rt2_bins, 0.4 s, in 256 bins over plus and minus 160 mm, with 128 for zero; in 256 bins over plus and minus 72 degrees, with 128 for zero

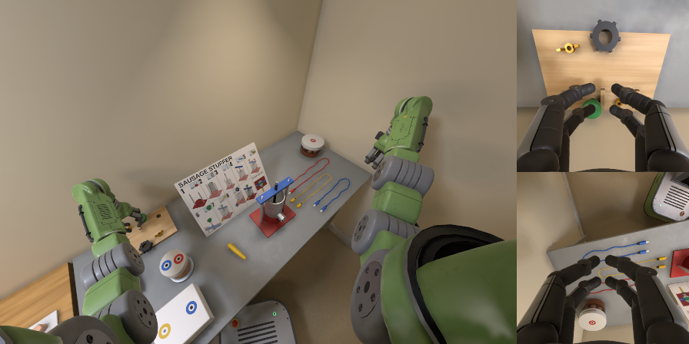R 540 -612 280, 0 0 -100, -32 95 0, 6, tips 18 -11 146, 18 11 147, -18 11 146, -18 -11 146. L 542 472 92, 0 0 -100, -48 88 0, 22, tips 19 19 146, 18 -19 146, -18 -19 147, -18 19 146. Base. Camera 112 -15 819, 65 -12 -75, -18 -98 0

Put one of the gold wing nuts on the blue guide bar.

0 128 128 128 128 128 128 242 128 128 128 128 128 128 128 128 128 128 128 128 128 128 119 128 128 128 210 128 128 128 128 128 128 128 128 128 128 128 128 128 128 128
